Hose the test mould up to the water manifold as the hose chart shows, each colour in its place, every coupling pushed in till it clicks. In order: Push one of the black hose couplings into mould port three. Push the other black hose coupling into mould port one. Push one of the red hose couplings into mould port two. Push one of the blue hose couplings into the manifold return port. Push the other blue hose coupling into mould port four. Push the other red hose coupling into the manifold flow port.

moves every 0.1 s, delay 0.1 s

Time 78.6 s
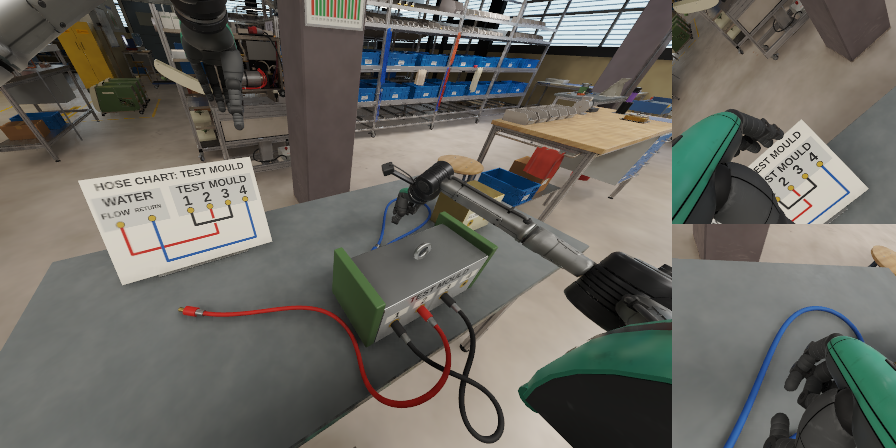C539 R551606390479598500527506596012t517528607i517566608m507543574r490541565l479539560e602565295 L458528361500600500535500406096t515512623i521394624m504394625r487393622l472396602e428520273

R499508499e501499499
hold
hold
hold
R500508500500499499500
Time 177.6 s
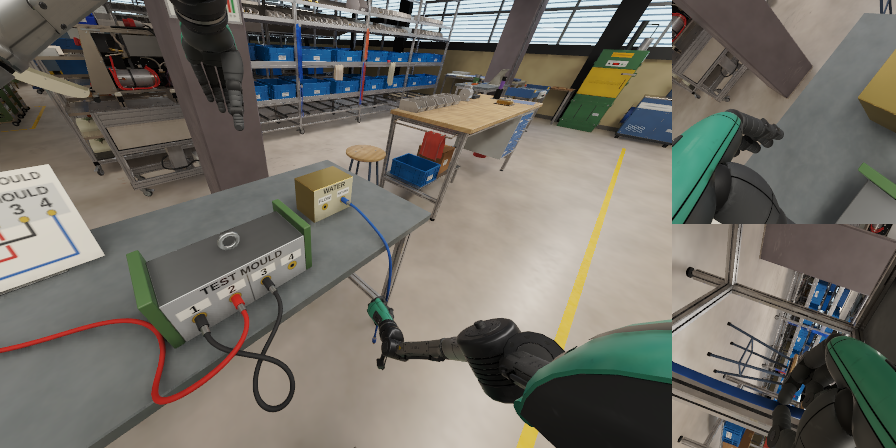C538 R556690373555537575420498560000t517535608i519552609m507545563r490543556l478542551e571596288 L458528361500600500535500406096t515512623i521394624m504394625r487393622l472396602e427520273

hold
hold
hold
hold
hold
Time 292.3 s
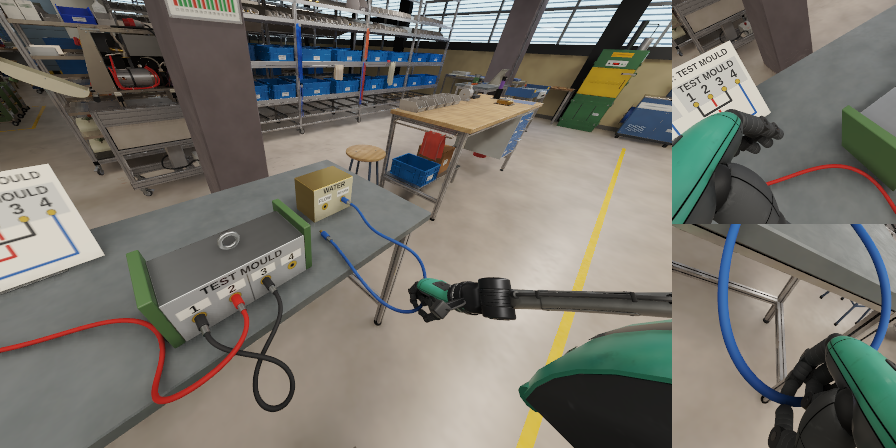C538 R562636332492600497468500595004t517533605i518559606m506544568r490541561l479540554e624534268 L389551274535592517543500410096t515512623i521394624m504394626r487394622l472395602e391536164

Rt500491502i499509501m500499505r500500502
Rt500497500r500500502l500500502
Ri500499500r500500502
R500498500l500500502
R500493500r500500501
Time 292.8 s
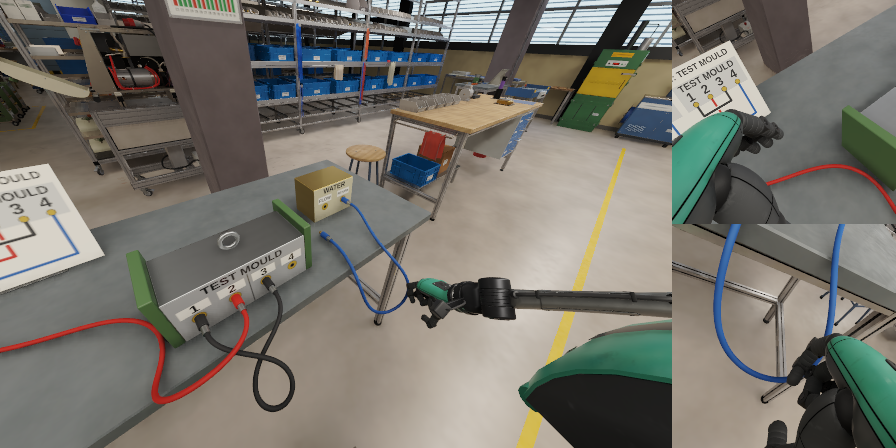C538 R562636332492600497468500595022t517521607i517573608m506543574r490540565l478539558e624534268 L389551274535592517543500410096t515512623i521394624m504394626r487394622l472395602e391536164

R500486500
R500480500l501500501
R500476500
R500475500
R500475500t501505500i501495500
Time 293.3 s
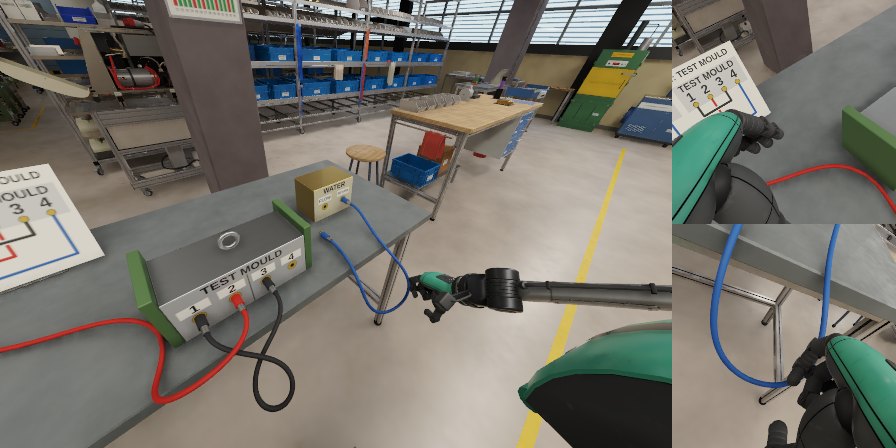C538 R562627332492600497468500595021t517521606i517572608m506543574r490540566l479539560e625528264 L389551274535592517543500410096t515512623i521394624m504394626r487394622l472395602e391536164

R500473501
R499470502t500504500i500495500
R498465503t500502500e499483487
R497461503i500499500
R497459504t500498500i500498500
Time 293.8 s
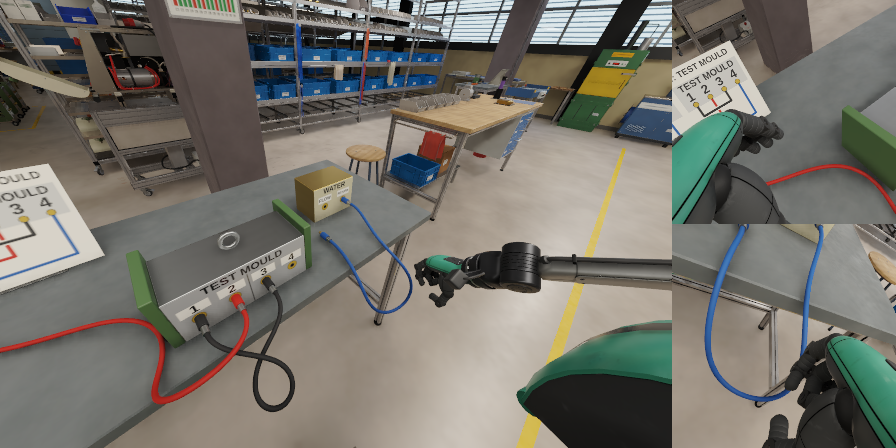C538 R562611333492600497468500595013t517527607i517566608m506543574r490540566l479539560e624519258 L389551274535592517543500410096t515512623i521394624m504394626r487394622l472395602e391536164

R497463503500500500500t500504498i501494498m500500498r500500498l500500498
R498471503t500501500i500499500m500501500r500499500l500499500
R499481502i500502500m500500501r500500501l500500501
R500491501t500499501r500500501l500500501
hold
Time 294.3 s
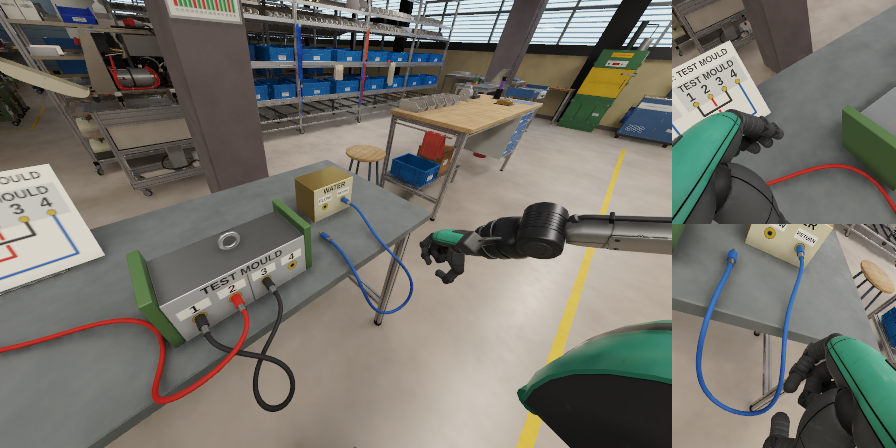C538 R561596334492600497468500595012t517528606i518565607m506543574r490540566l479539560e623513254 L389551274535592517543500410096t515512623i521394624m504394626r487394622l472395602e391536164

hold
R500500501
hold
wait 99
R500494500
R500488500
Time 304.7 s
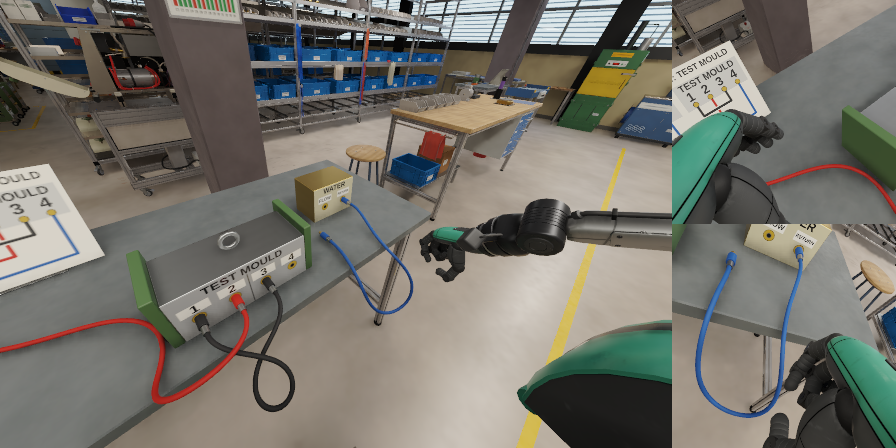C538 R561596334492600497468500595012t517528607i518566607m506543574r490540566l479539560e623512254 L389551274535592517543500410096t515512623i521394624m504394626r487394622l472395602e391536164

R500478500
R500472500
R500475500
R500482500
R500491500
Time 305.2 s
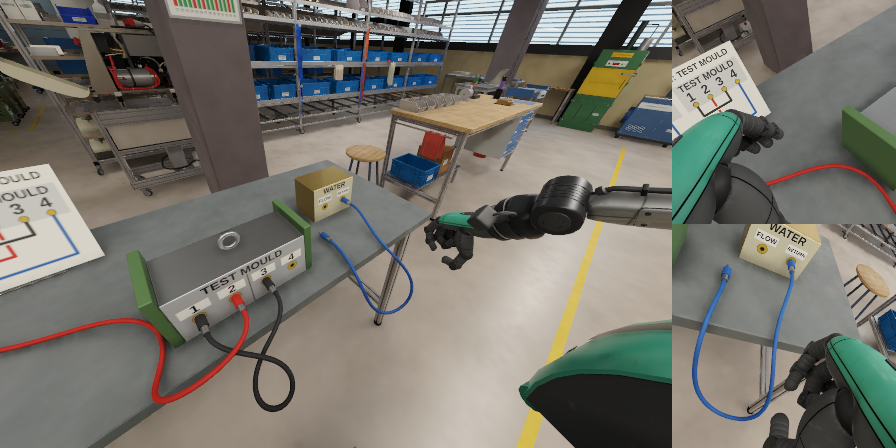C538 R561585334492600497468500595012t517528607i518566607m506543574r490540566l479539560e622509249 L389551274535592517543500410096t515512623i521394624m504394626r487394622l472395602e392536164

hold
hold
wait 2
B500501500
B501507500
B503516501
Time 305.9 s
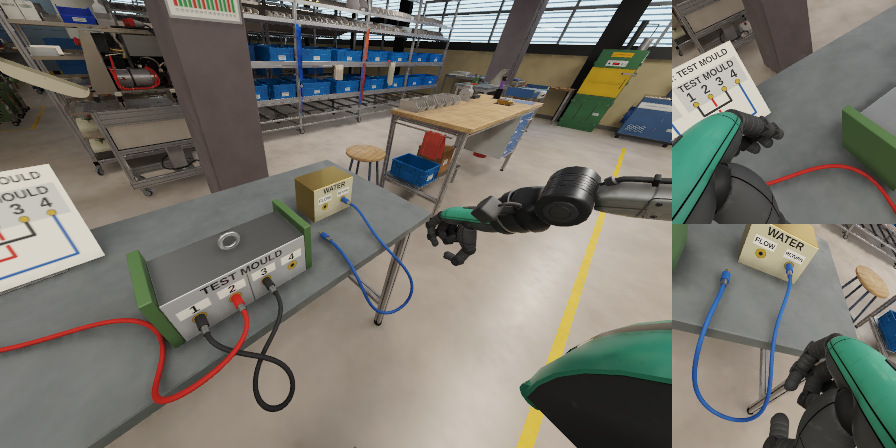C539 R561583334492600497468500595012t517528607i518566607m506543574r490540566l479539560e622509249 L389551274535592517543500410096t515512623i521394624m504394626r487394622l472395602e391536164

B505527502
B506536503
B507544503
B508551504
B509557504
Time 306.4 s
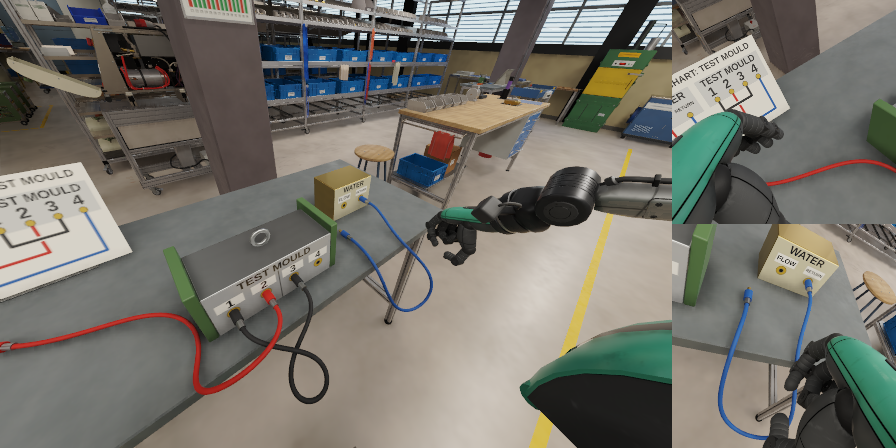C539 R561583334491600497468500595012t517528607i518566607m506543574r490540566l479539560e622509249 L389551274535592517543500410096t515512623i521394624m504394626r487394622l472395602e391536164

L499500500 B510561504
B510563504
B510564505
B510564505
B510561505
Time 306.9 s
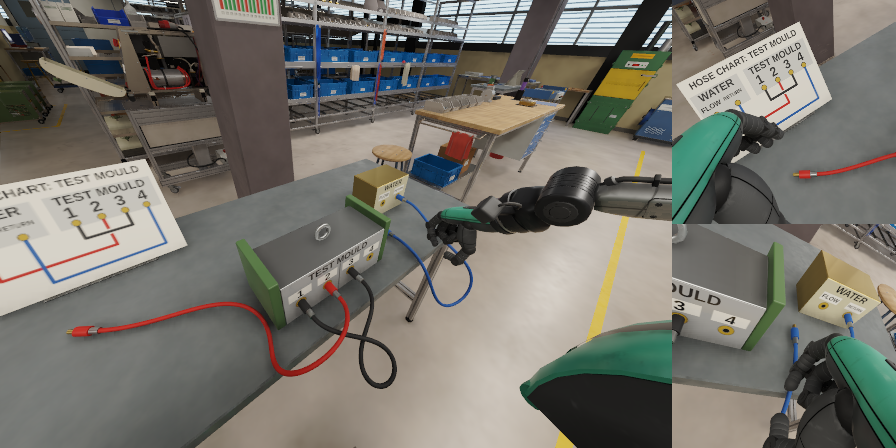C538 R561583334492600497468500595012t517528607i518566607m506543574r490540566l479539560e622509249 L389551274535592517543500410096t515512623i521394624m504394626r487394622l472395602e392536164

B510557504
B509551504
B507544503
B506536502
B505527502
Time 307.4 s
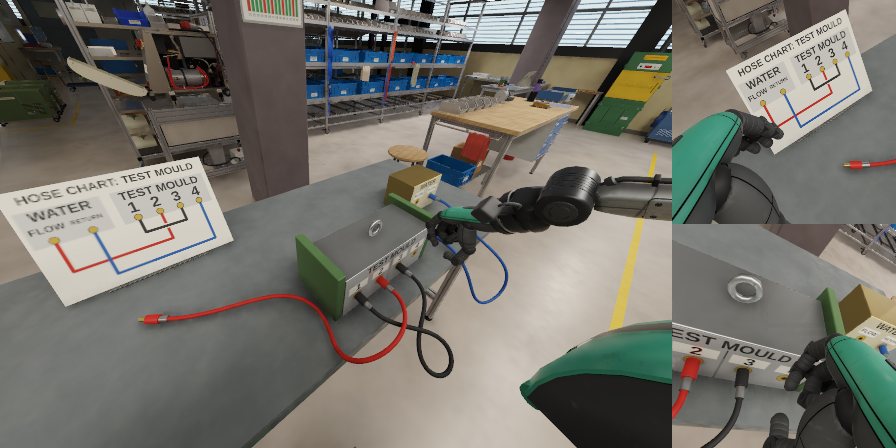C538 R561583334492600497468501595012t517528607i518566607m506543574r490540566l479539560e623509249 L389551274536592517543500410096t515512623i521394624m504394626r487394622l472395602e392536165

B503517501
hold
hold
hold
hold
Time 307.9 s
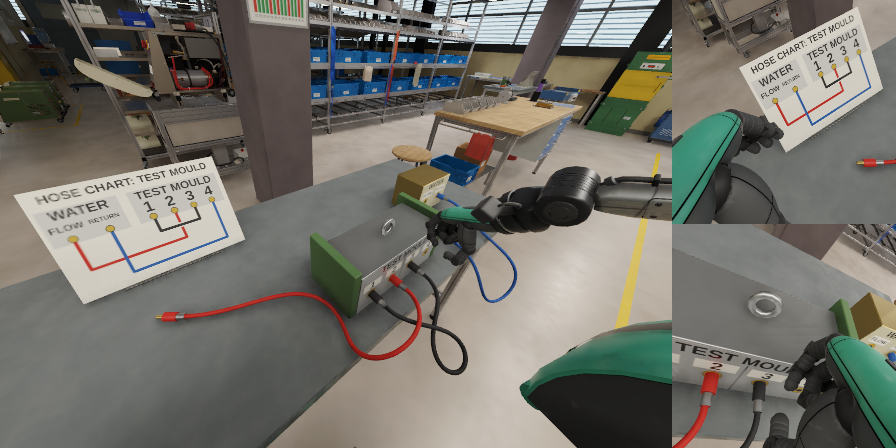C539 R561584334492600497468500595012t517528607i518566607m506543574r490540566l479539560e622509249 L389551274535592517543500410096t515512623i521394624m504394626r487394622l472395602e391536164

hold
hold
hold
hold
hold
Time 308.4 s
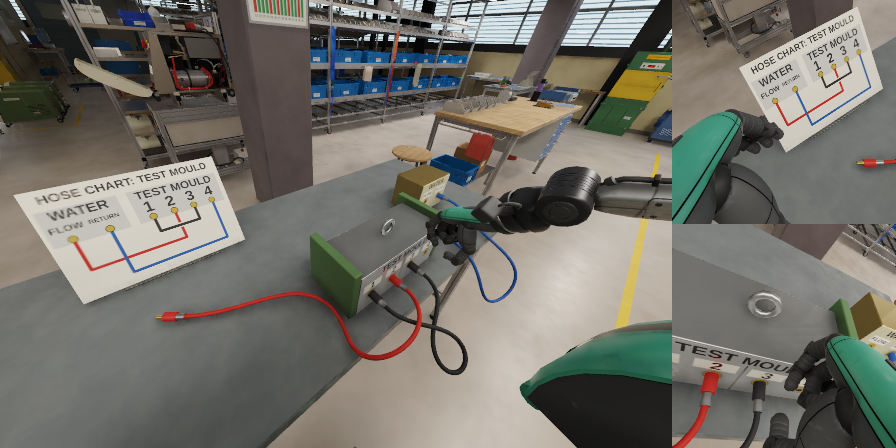C538 R561583334492600497468500595012t517528607i518566607m506543574r490540566l479539560e622509249 L389551274535592517543500410096t515512623i521394624m504394626r487394622l472395602e391536164

hold
hold
hold
hold
hold
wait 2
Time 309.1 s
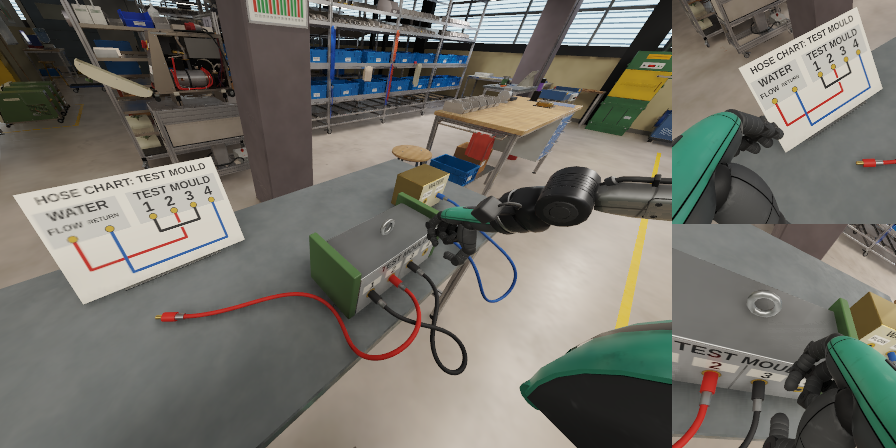C538 R561583334492600497468500595012t517528607i518566607m506543574r490540566l479539560e622509249 L389551274535592517543500410096t515512623i521394624m504394626r487394622l472395602e391536164

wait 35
R506501502499503501500
R515503506498508501500
R528507512497515503500
R539510518496520504500
R546512523495524505500
R546514527495525506500
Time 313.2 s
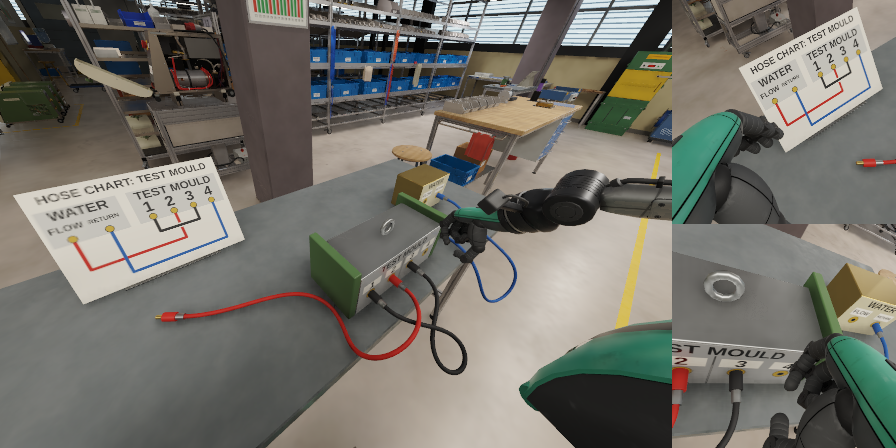C538 R573586340486599494490504599012t517528607i518566607m506543574r490540566l479539560e622509249 L389551274535592517543500410096t515512623i521394624m504394626r487394622l472395602e391536164

R541514531496525506500
R534514534497526506500
R525513538498526506500
R517514541498526507500
R508514546499526507500
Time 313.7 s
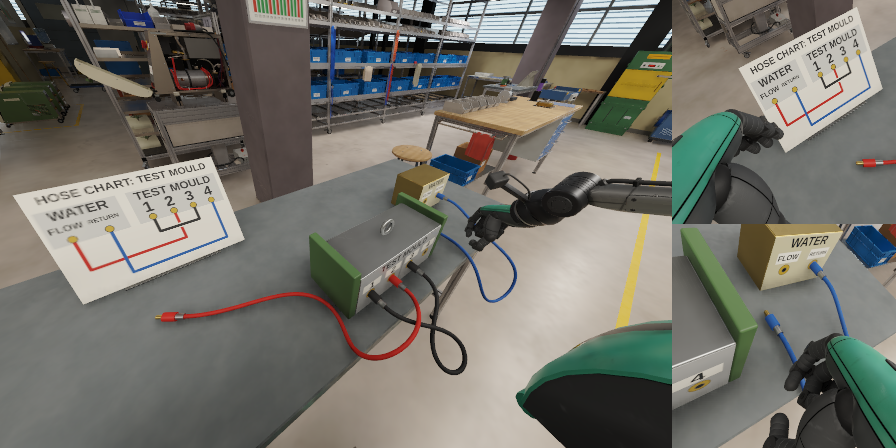C538 R590594357472596498534512593012t517528607i518566607m506543574r490540566l479539560e623517261 L389551274535592517543500410096t515512623i521394624m504394626r487394622l472395602e391536164

R501514549500526507500
R494514551501525507500
R491515550501524507500
R490518541501520505500
R492520529502514503500
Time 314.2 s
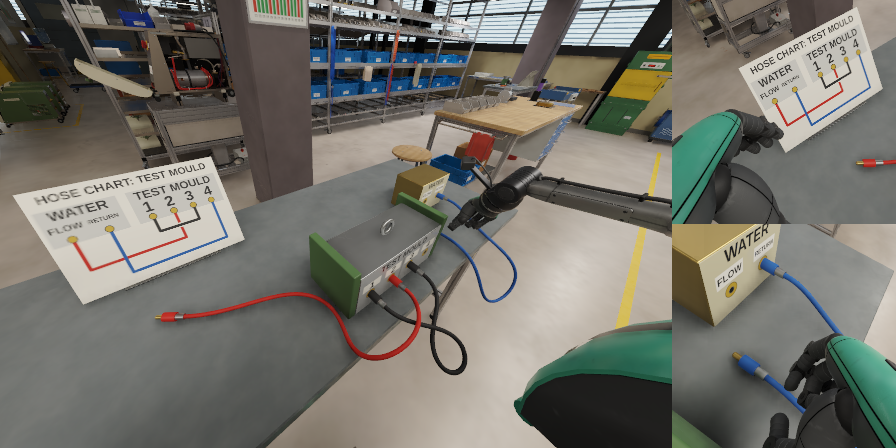C538 R590600380461592510565519573012t517528607i518566607m506543574r490540566l479539560e621538277 L389551274535592517543500410096t515512623i521394624m504394626r487394622l472395602e391536164

R495517515502508501500
R497511505
R499505500501501500500
hold
R500500500
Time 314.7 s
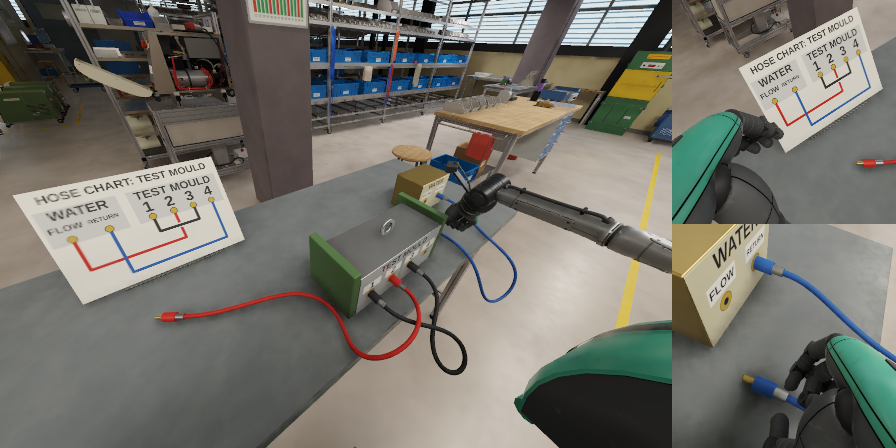C538 R587608388460590517574520564012t517528607i518566607m506543574r490540566l479539560e617549283 L389551274535592517543500410096t515512623i521394624m504394626r487394622l472395602e391536164

hold
hold
hold
hold
R499500500
hold
hold
R500499500
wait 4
R502506503
R503512506
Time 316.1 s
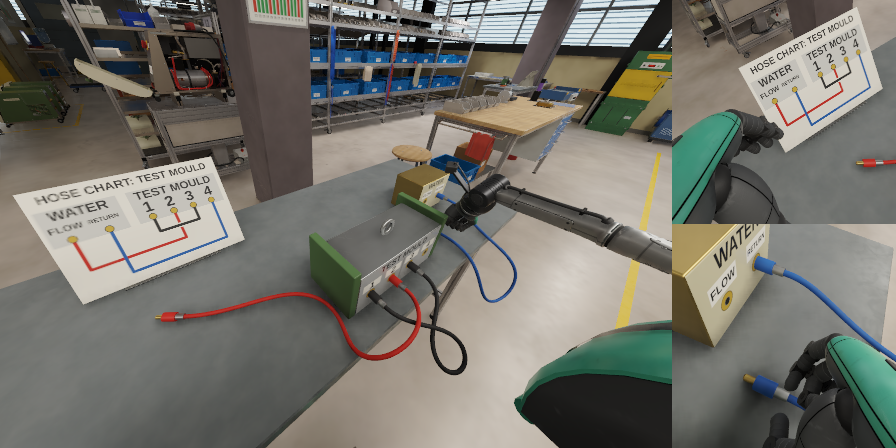C538 R587608388461590518574520564012t517528607i518566607m506543574r490540566l479539560e617549284 L389551274535592517543500410096t515512623i521394624m504394626r487394622l472395602e391536164

R504518508
R505520508500499500500
R504519505
R502516502
R500512500
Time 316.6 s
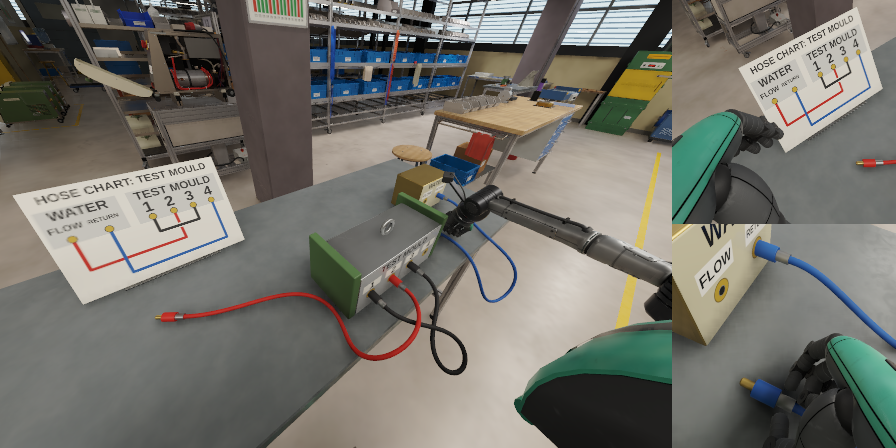C539 R589618391460590517573521565012t517528607i518566607m506543574r490540566l479539560e614555286 L389551274535592517543500410096t515512623i521394624m504394626r487394622l472395602e391536164

R500509500
hold
hold
R499503500i499501502
hold
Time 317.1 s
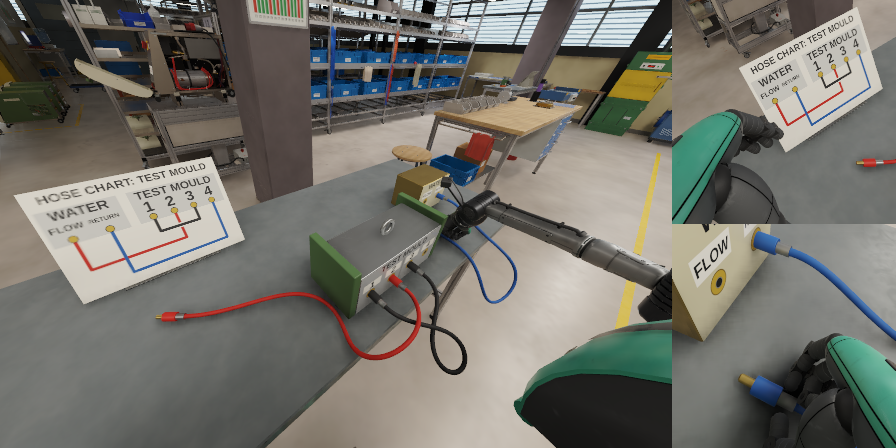C538 R589619392461590517574520565012t517528607i518565607m506543574r490540566l479539560e614555286 L389551274535592517543500410096t515512623i521394624m504394626r487394622l472395602e392536165

hold
R499502499
R499500499t500501500i499500501
R499499499t500505500i500495501
Ri500495500
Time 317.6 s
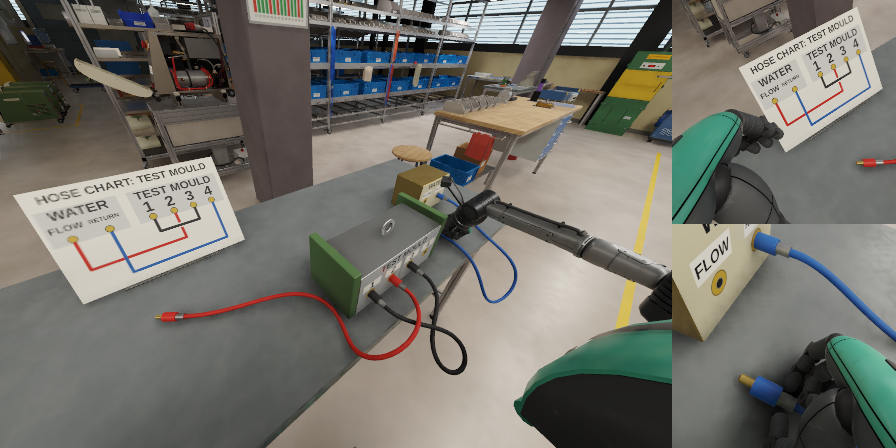C538 R589619391460590517574520565010t517529607i517564608m506543574r490540566l479539560e614555286 L389551274535592517543500410096t515512623i521394624m504394626r487394622l472395602e391536164

Rt500504500i501494500
Ri501494500
Rt500502500i501494500
Rt500498499i500498499
Rt501506496i501493495m500500498r500500498l500500499
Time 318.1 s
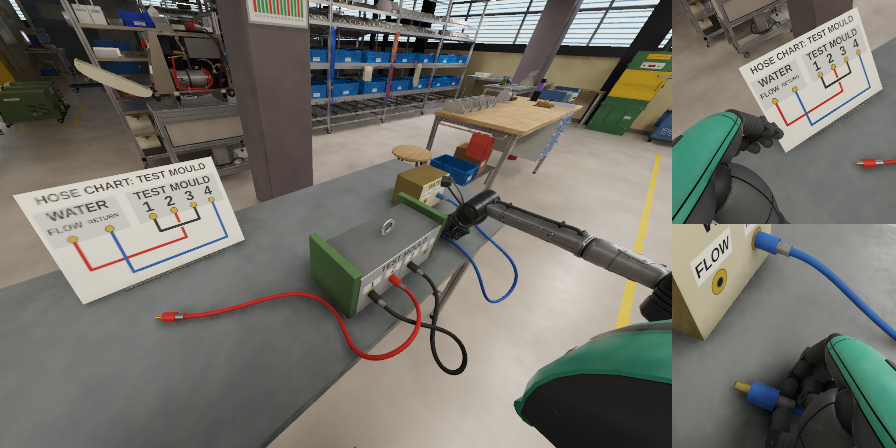C538 R589619391460590517574520565003t517532607i518557609m506543574r490540566l479539560e614555286 L389551274535592517543500410096t515512623i521394624m504394626r487394622l472395602e391536164

Rt502512493i503488491m500500497r500500497l501500497
Rt502517491i503484489m500500497r500500497
Ri504485491m500500497r500500497l501501497
Rm500500497r500500497
Rm500500497r500500497l500500498
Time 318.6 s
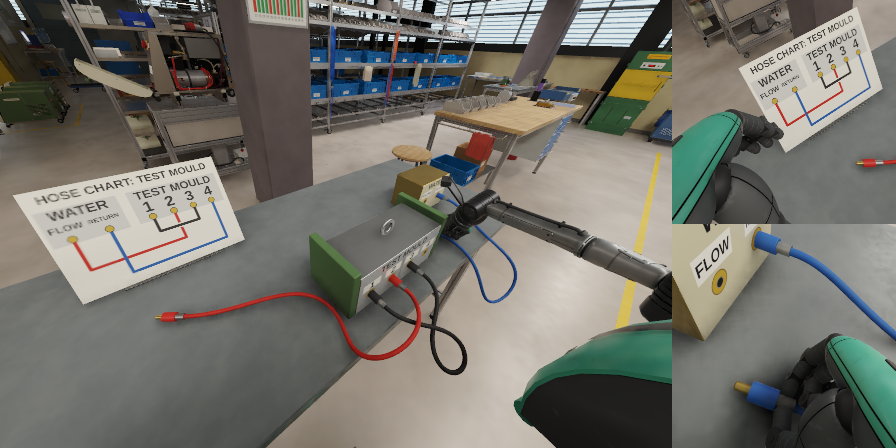C538 R589619391460590517574520565000t518534606i519556608m507543570r490540562l479540556e614555286 L389551274535592517543500410096t515512623i521394624m504394626r487394622l472395602e391536164

Rt502515492i504484490m500500497r500500497l500500498
hold
Rm500500497r500501497l500501498
hold
Rm500500497l500501498
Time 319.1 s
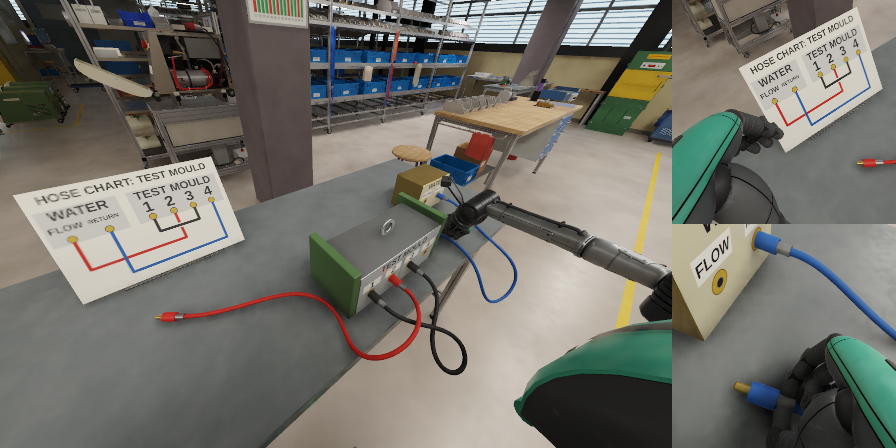C538 R589619391460590517574520565000t518534606i519556608m507543565r490541558l478540553e614555286 L389551274535592517543500410096t515512623i521394624m504394626r487394622l472395602e391536164

hold
Rm500501498r500501499l500501499
hold
hold
Rm500501500r499501499
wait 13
R500493501
R501485501
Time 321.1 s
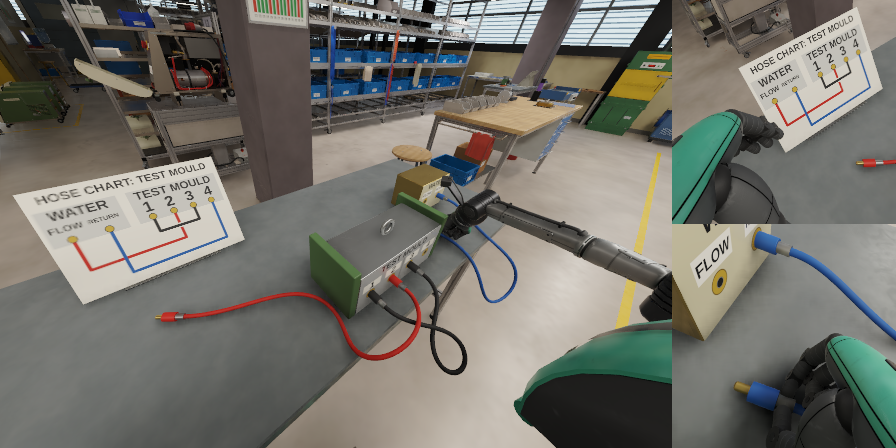C538 R589618391460590517574520565001t518534606i519556608m507545563r489542556l478542551e614555286 L389551274535592517543500410096t515512623i521394624m504394626r487394622l472395602e391536164

R502472501
R503463500
R506460495
R510465486499500501500
R514477468497501503500
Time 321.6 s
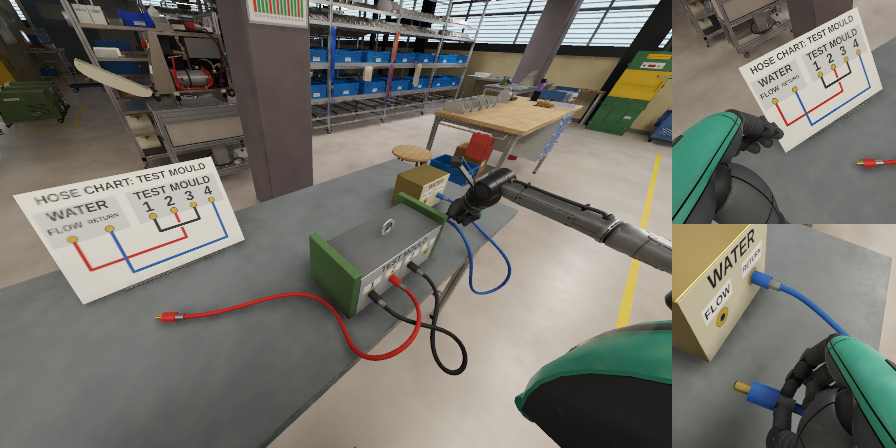C539 R592602389460590517574521564001t518534606i519556608m507545563r489542556l478542551e618547282 L389551274535592517543500410096t515512623i521394624m504394626r487394622l472395602e391536164

R516488452494501506500
R511497440490501510500e513442463
R502499437488501514500e507451464
R488500439486501516500
R476501444486500516500
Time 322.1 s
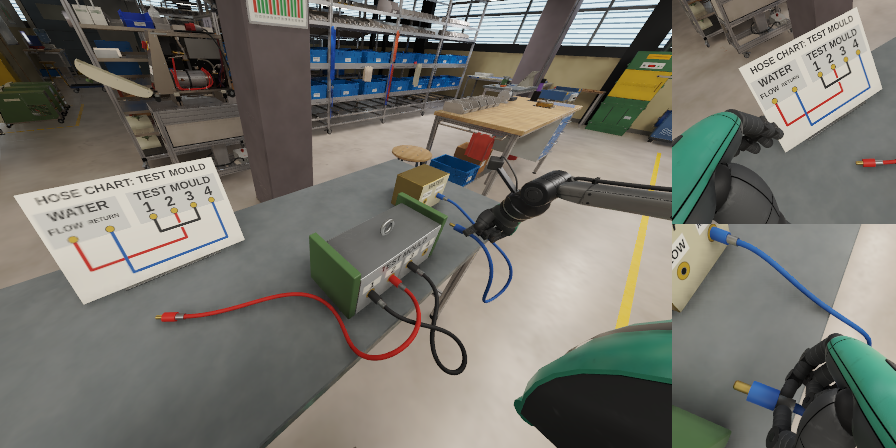C538 R593599361444583505569543558001t518534606i519556608m507545563r489542556l478542551e623521265 L389551274535592517543500410096t515512623i521394624m504394626r487394622l472395602e391536165

R466503451489500512500
R462506460494500508500
R467514473496500504500
R477520486497500502500
R487521495498500502500t502511494i503488493r500501499
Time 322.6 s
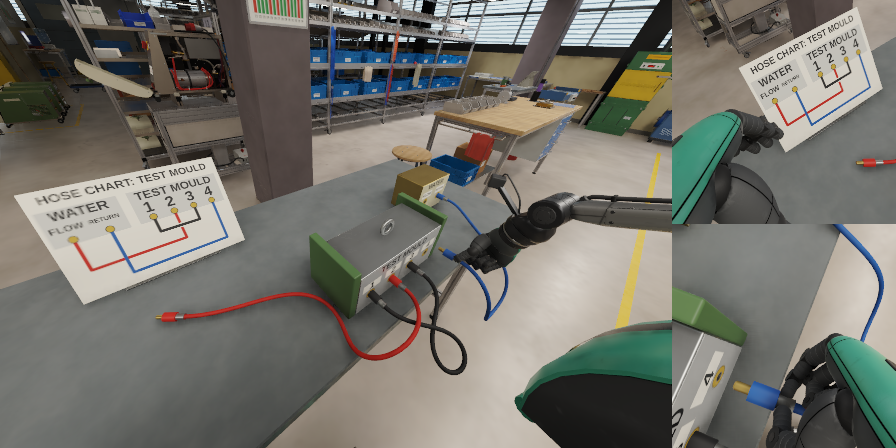C538 R577604343435576496563557552001t518534606i519556608m507545563r489542556l478542551e623516261 L389551274535592517543500410096t515512623i521394624m504394626r487394622l472395602e392536165

R495516500t501507497i502492496m500500499l500500499
R498508500t501506497
hold
R500499500l501500500
hold
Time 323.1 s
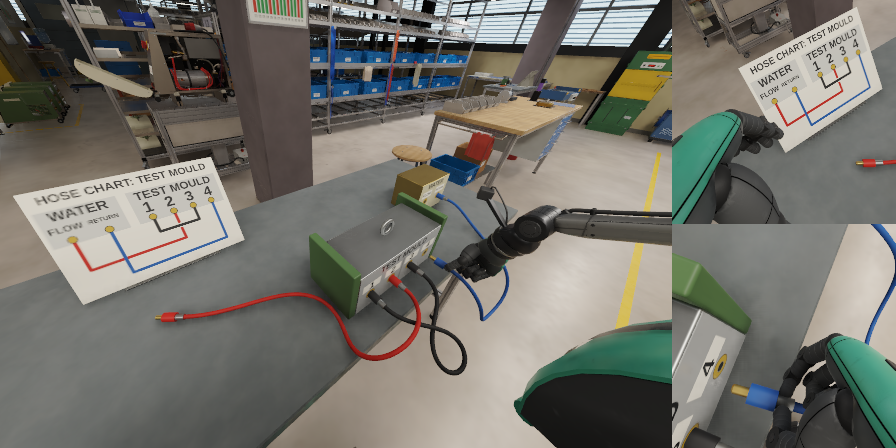C538 R575608343434575496563558552001t517534606i520556608m507545562r490543555l478542550e623518263 L389551274535592517543500410096t515512623i521394624m504394626r487394622l472395602e391536164

hold
hold
hold
hold
hold
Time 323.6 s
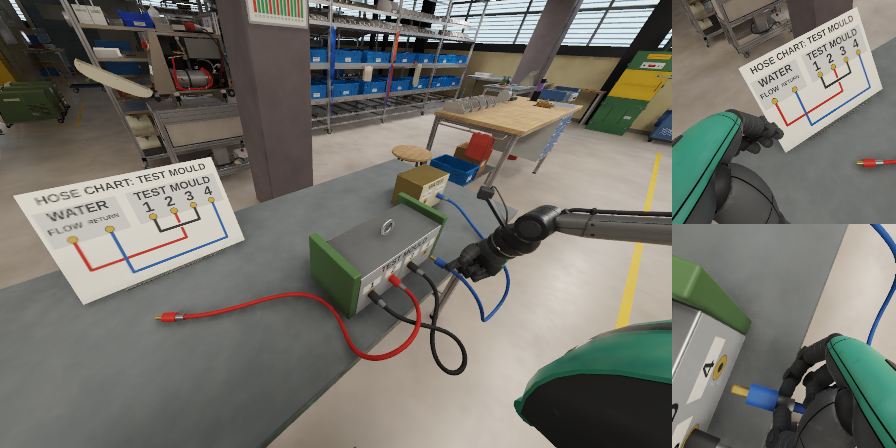C538 R576608343434575496562558552001t517534606i520556608m507545562r490543555l478542550e623518263 L389551274535592517543500410096t515512623i521394624m504394626r487394622l472395602e391536164

R499501503500503501500
R499503507501505501500
R499504509502507501500
R499503508502507501500
R500502504
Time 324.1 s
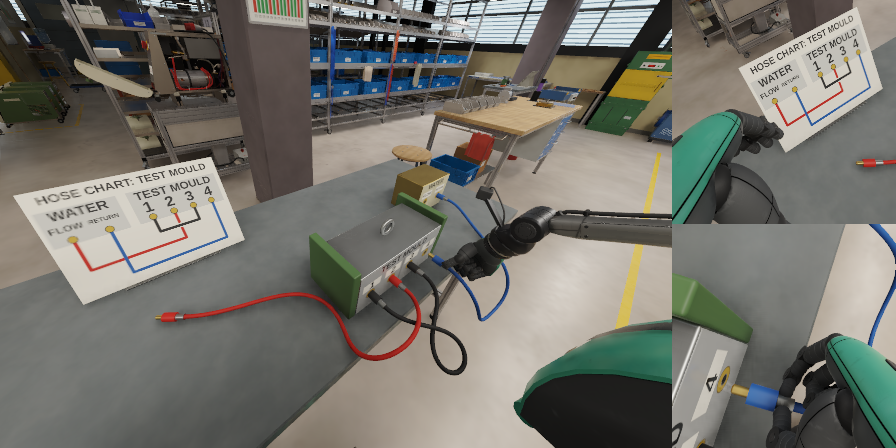C538 R575609346432574503566558548001t517534606i520556608m507545562r490543555l478542550e623520264 L389551274535592517543500410096t515512623i521394624m504394626r487394622l472395602e391536164

hold
R500500500
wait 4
R498499502
R496499504
R495500505t502507496m500500501r500500501
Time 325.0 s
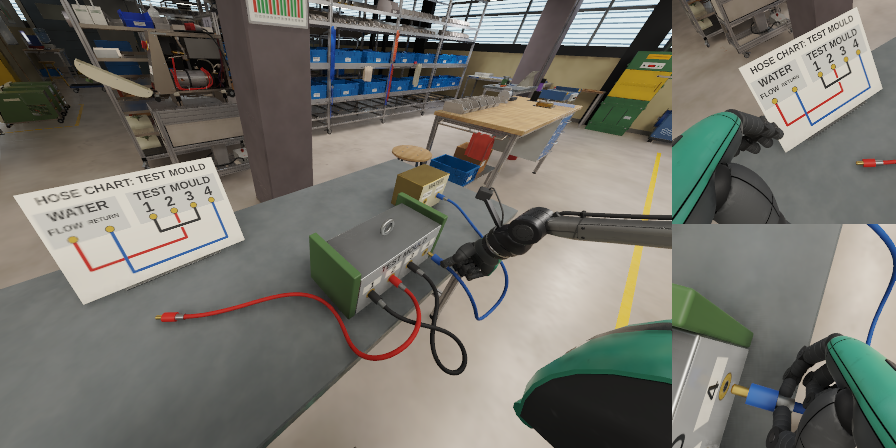C538 R575609347432573504566558547001t517534606i520556608m507545562r490543555l478542550e623521265 L389551274535592517543500410096t515512623i521394624m504394626r487394622l472395602e391536164

R496500506
R497500505500501500500
R496499505501501501500t503509495i500491494
Rt504510494i501489493
Rt505512493i502488492
